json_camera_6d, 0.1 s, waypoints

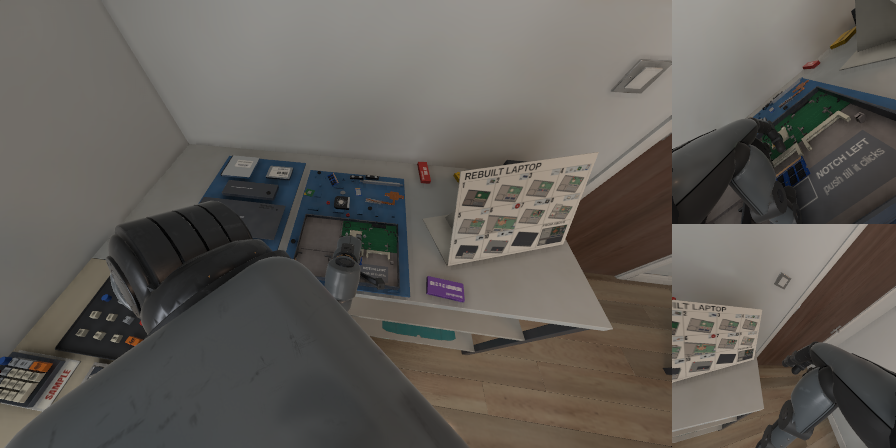R 555 46 252, 0 58 82, 74 -55 39, 96, tips 17 -13 122, 29 106 123, 6 107 125, -18 107 121. L 51 103 707, 3 41 91, -14 90 -41, 30, tips 17 -14 109, 27 -79 111, 6 -43 75, -13 -40 67. Base. Head 48 55. Camera 662, 0 -58 -82
{"right": {"position": [0.555, 0.046, 0.252], "rotation": [-0.676, -0.602, 0.426, 0.737, -0.551, 0.391], "gripper": 0.096, "thumb": [0.017, -0.013, 0.122], "index": [0.029, 0.106, 0.123], "middle": [0.006, 0.107, 0.125], "ring": [-0.018, 0.107, 0.121]}, "left": {"position": [0.051, 0.103, 0.707], "rotation": [0.990, 0.117, -0.084, -0.141, 0.903, -0.405], "gripper": 0.030, "thumb": [0.017, -0.014, 0.109], "index": [0.027, -0.079, 0.111], "middle": [0.006, -0.043, 0.075], "ring": [-0.013, -0.040, 0.067]}, "base": [0.000, 0.000, 0.000], "head": [0.829, 0.954]}

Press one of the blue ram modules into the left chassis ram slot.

{"right": {"position": [0.555, 0.045, 0.254], "rotation": [-0.676, -0.601, 0.426, 0.737, -0.551, 0.392], "gripper": 0.096, "thumb": [0.017, -0.013, 0.122], "index": [0.029, 0.106, 0.124], "middle": [0.006, 0.107, 0.125], "ring": [-0.018, 0.107, 0.121]}, "left": {"position": [0.051, 0.105, 0.711], "rotation": [0.988, 0.125, -0.096, -0.153, 0.904, -0.399], "gripper": 0.032, "thumb": [0.018, -0.012, 0.110], "index": [0.027, -0.079, 0.111], "middle": [0.006, -0.043, 0.075], "ring": [-0.013, -0.039, 0.067]}, "base": [0.000, 0.000, 0.001], "head": [0.816, 0.950]}
